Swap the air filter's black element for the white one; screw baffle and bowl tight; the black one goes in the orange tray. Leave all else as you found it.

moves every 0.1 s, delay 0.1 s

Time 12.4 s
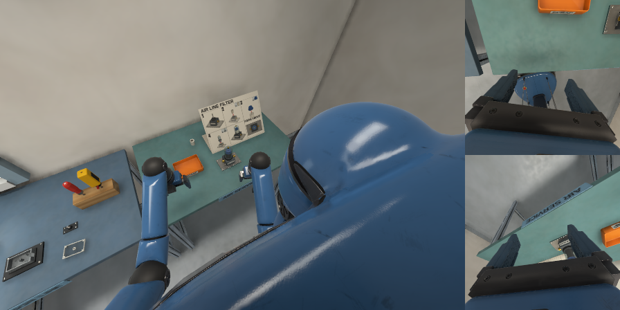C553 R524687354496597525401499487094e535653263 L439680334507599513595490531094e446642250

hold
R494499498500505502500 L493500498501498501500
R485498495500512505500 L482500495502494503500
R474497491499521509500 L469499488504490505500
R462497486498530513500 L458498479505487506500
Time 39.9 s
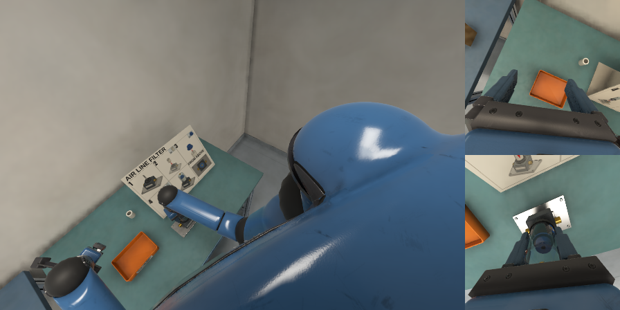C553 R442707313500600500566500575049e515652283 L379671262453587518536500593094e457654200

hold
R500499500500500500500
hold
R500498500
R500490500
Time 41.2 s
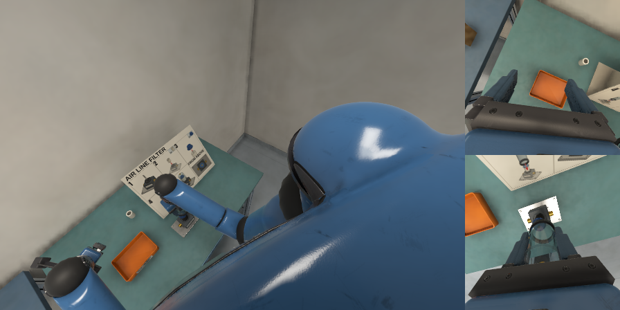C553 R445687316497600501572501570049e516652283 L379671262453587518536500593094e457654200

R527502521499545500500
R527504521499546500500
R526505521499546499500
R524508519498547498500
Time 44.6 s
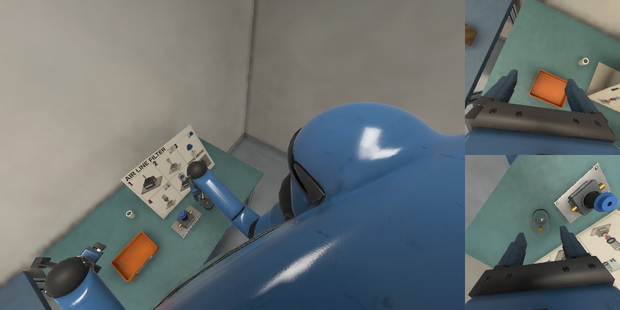C553 R466694333500600500405500468067e526653282 L379671262453587518536500593094e457654200

R474493480500549500497
R472498478500549500500
R471500477499549500496
R471501476499549501500
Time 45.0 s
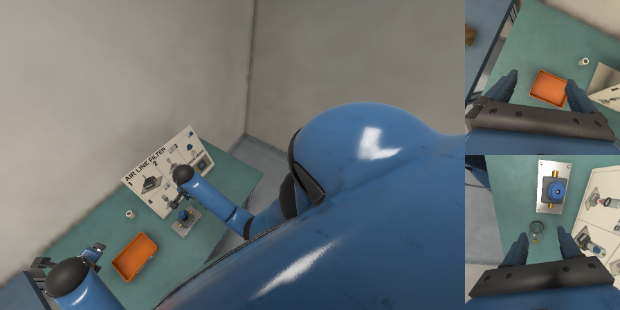C553 R454690323500600501413500549054e519653283 L379671262453587518536500593094e457654200

R471502478500548501495
R477506482500546500500
R484510487500544500493
R492515493500542501500
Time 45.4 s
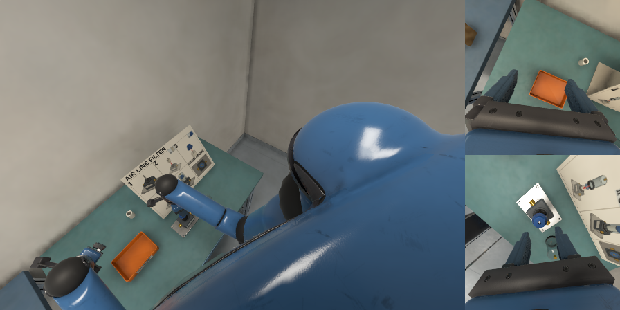C553 R444691315501600500459500591049e515652283 L379671262453587518536500593094e457654200

R498519498500538501494
R500518500500526501500
R500514500500514501500
R501508500
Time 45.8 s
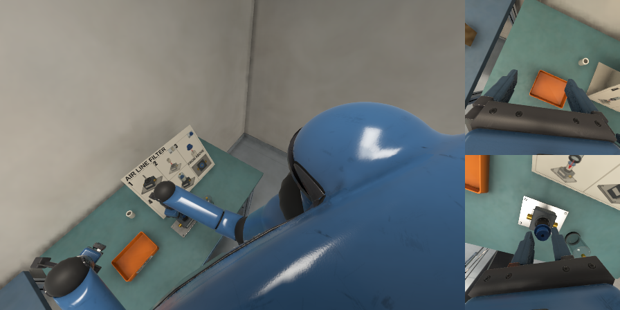C553 R442699313500600500512500599036e515652283 L379671262453587518536500593094e457654200

R501502500500501500500
hold
hold
hold
R500500500500500500465
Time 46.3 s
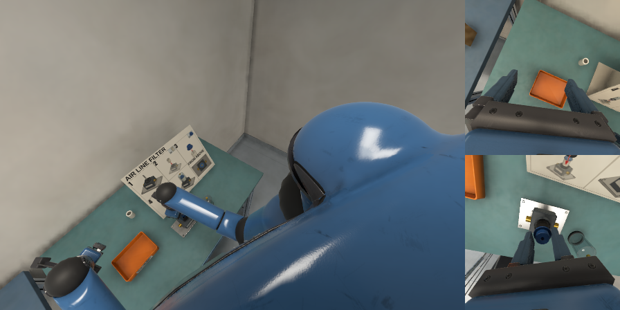C553 R442701313500600500517500599036e515652283 L379671262453587518536500593094e457654200

hold
hold
hold
hold
hold
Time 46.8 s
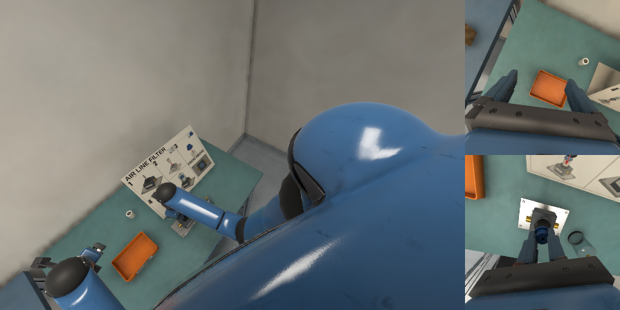C553 R442701313500600500517500599023e515652283 L379671262453587518536500593094e457654200

R500499500500496500500
R500499500500477500500
R500499500500456500500
R500499500500447500500
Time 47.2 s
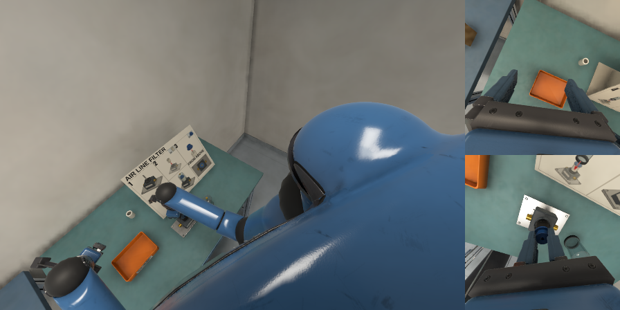C553 R442701313500600500493500600023e515652283 L379671262453587518536500593094e457654200

R500499500500446500500
R500499500500446500500
R500499500500445500500
R500499500500445500500
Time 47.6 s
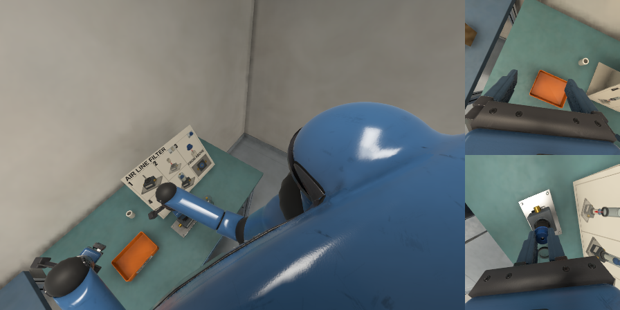C553 R442701313500600500421500562023e515652283 L379671262453587518536500593094e457654200

R500499501500446500500
R499499501500446500500
R499499501500446500500
R499499501500446500500
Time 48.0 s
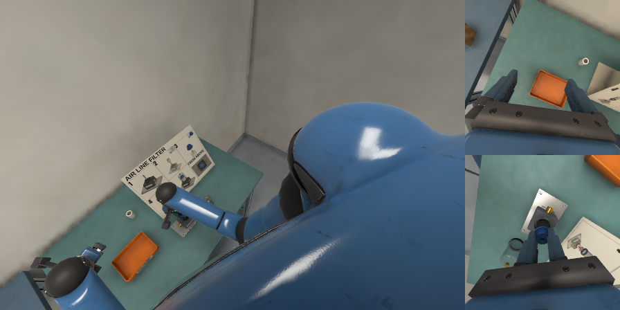C553 R442701313500600500401500483023e515652283 L379671263453587518536500593094e457654200

R499499501500445500500
R499499501500445500500
R499499501500446500500
R499499500500446500500
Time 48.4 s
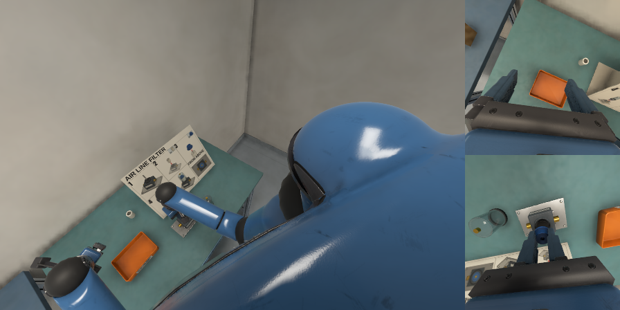C553 R442701313500600500446500416023e515652283 L379671262453587518536500593094e457654200

R499499500500445500500
R498499500500445500500
R498499500500446500500
R498499500500446500500
